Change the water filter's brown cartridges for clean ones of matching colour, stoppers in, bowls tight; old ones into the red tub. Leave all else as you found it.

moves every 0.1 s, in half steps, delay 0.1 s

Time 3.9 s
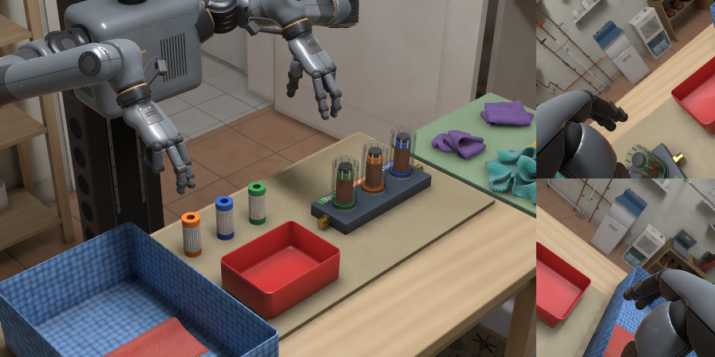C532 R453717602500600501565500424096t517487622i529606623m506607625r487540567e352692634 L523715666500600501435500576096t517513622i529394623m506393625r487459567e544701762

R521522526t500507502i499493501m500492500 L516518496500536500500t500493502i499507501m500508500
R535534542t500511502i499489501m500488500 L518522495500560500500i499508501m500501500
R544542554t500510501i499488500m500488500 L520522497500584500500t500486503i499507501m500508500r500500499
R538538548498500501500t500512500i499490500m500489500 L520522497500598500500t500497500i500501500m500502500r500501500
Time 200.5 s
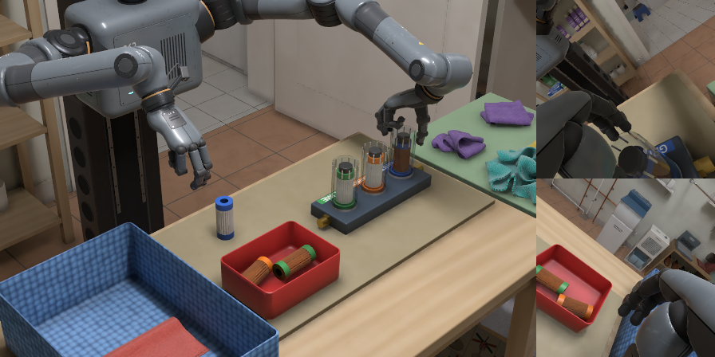C532 R462725613500600500565500424048t517514623i526579625m506579625r487540567e357690632 L578749692500600500579500438068t517495624i527411625m506411625r487460567e536688736

L500500500500496500500t500498500i500501500m500502500
L501502502499492498500t500495500i500504500m500505500
L501502502499492498500t500495500m500505500
L501502502500494500500t500495500i500504500m500505500
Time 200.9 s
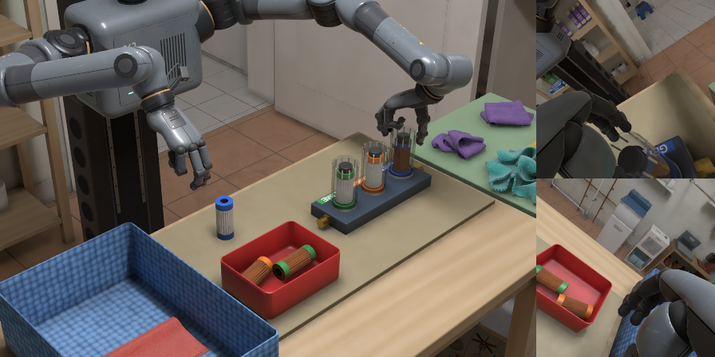C532 R462725613500600500565500424048t517514623i526579625m506579625r487540567e357690632 L578749692500600500580500440066t517494624i527412625m506412625r487460567e536688737

L500502500500494500500t500495500i500504500m500505500
L499500498500494500500i500504500m500505500
L500498500500494500500t500501500i500504500m500505500
L498500501500492500500i500505500m500500499e499494496
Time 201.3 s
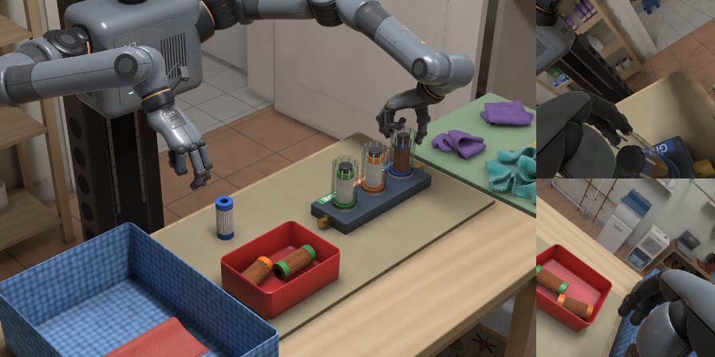C532 R462725613500600500565500424048t517514623i526579625m506579625r487540567e357690632 L578749693501600500583499445054t517489624i527418625m506419625r487460567e536688737

L500500500500474500500i500505500
L500498500500452500500i500505500
L500500500500426500500t501492500i500503500m500504500r500500499
L502500499500404500500t501484499i499507499m500509499r500500497
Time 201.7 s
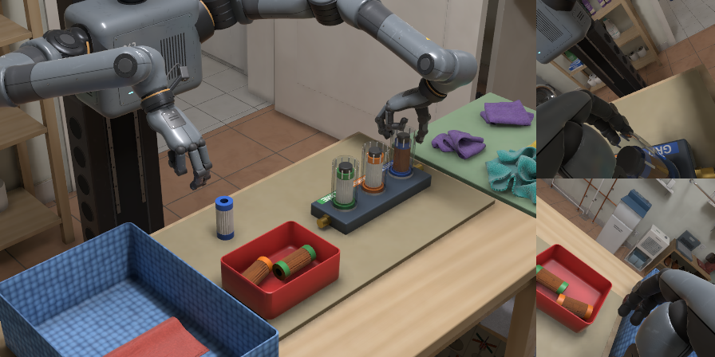C532 R462725613500600500565500424048t517514623i526579625m506579625r487540567e357690632 L578749693501600500593499463054t516491624i526421625m506418624r487460567e537687738

L502500499500394500500t501478497i499511498m500511498
L502500499498392501500m500511498r500500497e522490620
L502498499497392499500r500500497
L502496499499392498500r500500497
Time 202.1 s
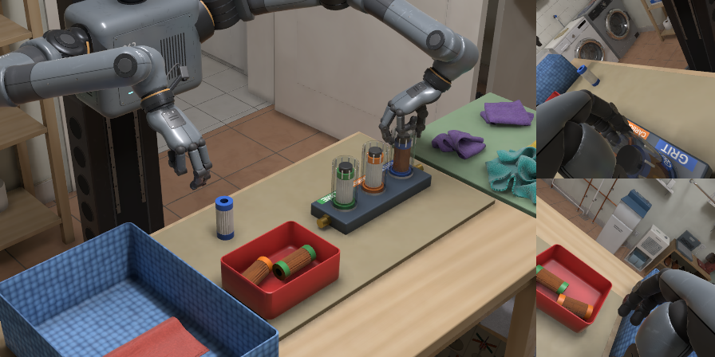C532 R462725613500600500565500424048t517514623i526579625m506579625r487540567e357690632 L578749693500600501593499537050t517487624i526421625m506420624r487460563e541685757

L502498499499392498500i499512498r500500497
L504498500497394499500r500500497
L504498500497404499500e474472578
L505498502499416498500r500499498
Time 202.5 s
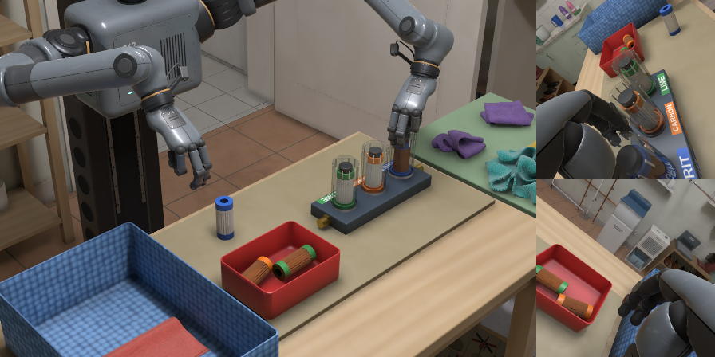C532 R462725613500600500565500424048t517514623i526579625m506579625r487540567e357690632 L577749692500600502537499593050t517487624i526421625m506420624r487460559e539679781

L505498502499424498500
L505498502499428498500
L504496500499432498500r500499499
L503498503499432498500
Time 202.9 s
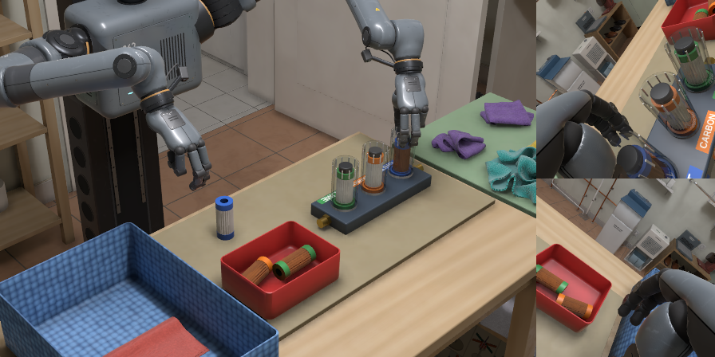C532 R462725613500600500565500424048t517514623i526579625m506579625r487540567e357690632 L577749692499600501479499598050t517487624i526421625m506420624r487459558e535676791

L503496503499428498500
L503496503499426498500
L503496501499420498500
L503498501501406497500
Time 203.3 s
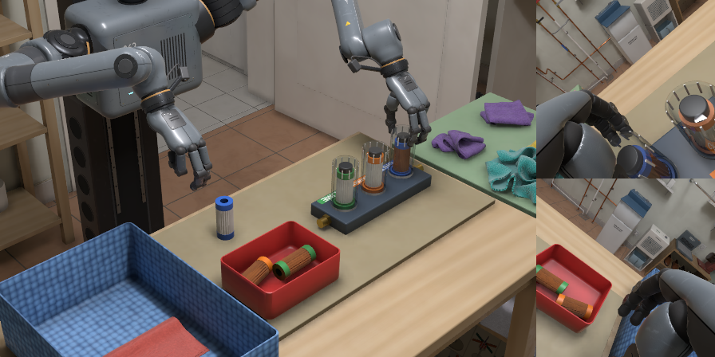C532 R462725613500600500565500424048t517514623i526579625m506579625r487540567e357690632 L578749692499600500432499573050t517487624i526421625m506420624r487458557e534676793

L503498503502396499500e515482434
L503498503502392499500
L503498503502392499500
L503496503502394499500e505486402
